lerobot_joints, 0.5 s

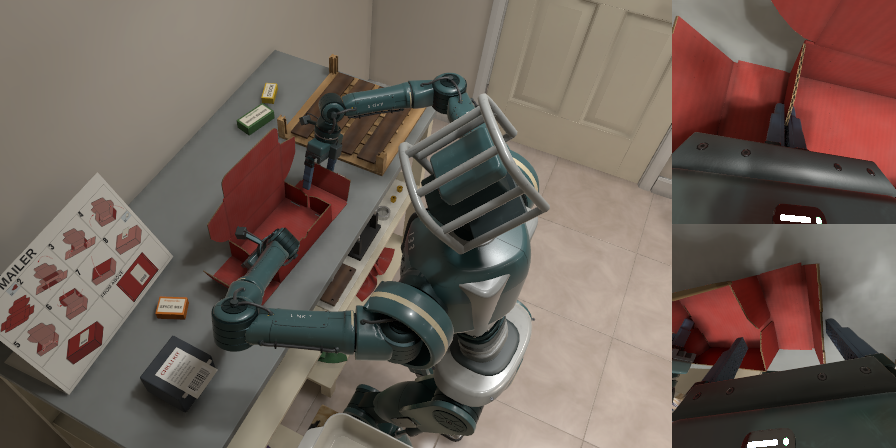R joints 90 45 -94 88 -76 74 -140, 516 -181 84, 0 32 -95, 1 -95 -32, 110. L joints 92 33 -114 107 -133 64 -89, 528 119 22, 57 0 -82, 0 -100 -1, 2. Torso joints 371. Base. Camera -162 762 1365, 34 -51 -79, -84 -55 0
{"right_j1.pos": 89.6, "right_j2.pos": 45.1, "right_j3.pos": -93.8, "right_j4.pos": 87.8, "right_j5.pos": -76.2, "right_j6.pos": 73.6, "right_j7.pos": -140.3, "right_grip.pos": 100, "left_j1.pos": 91.9, "left_j2.pos": 32.9, "left_j3.pos": -113.7, "left_j4.pos": 107.3, "left_j5.pos": -133.3, "left_j6.pos": 63.8, "left_j7.pos": -89.1, "left_grip.pos": 2, "t1.pos": 370.5, "forward.pos": 0.0, "left.pos": 0.0, "turn_left.pos": 0.0}

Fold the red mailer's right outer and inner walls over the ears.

{"right_j1.pos": 88.5, "right_j2.pos": 43.8, "right_j3.pos": -94.0, "right_j4.pos": 87.2, "right_j5.pos": -77.0, "right_j6.pos": 72.5, "right_j7.pos": -139.7, "right_grip.pos": 100, "left_j1.pos": 90.9, "left_j2.pos": 32.3, "left_j3.pos": -114.4, "left_j4.pos": 106.5, "left_j5.pos": -134.8, "left_j6.pos": 63.7, "left_j7.pos": -88.2, "left_grip.pos": 0, "t1.pos": 369.8, "forward.pos": 0.0, "left.pos": -0.1, "turn_left.pos": 0.0}
